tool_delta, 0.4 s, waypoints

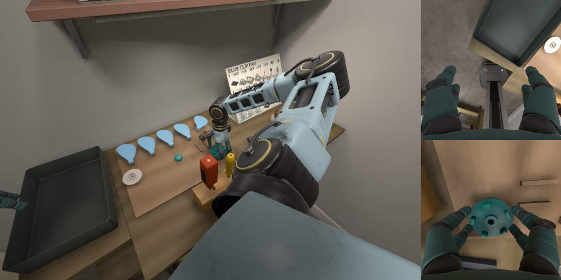R 37 557 494, 0 100 0, -50 0 87, 65, tips 19 -40 131, 19 42 131, -19 41 131, -19 -41 131. L -426 323 90, 0 100 0, 47 0 88, 112, tips 19 66 131, 19 -66 131, -19 -66 131, -19 66 131. Base. Head -62 45. Camera 1402, 0 71 71, 100 0 0

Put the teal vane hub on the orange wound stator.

R500500500500500501482t500520496i500465492m500466492r500534492 L500501500500500500500 B500500500
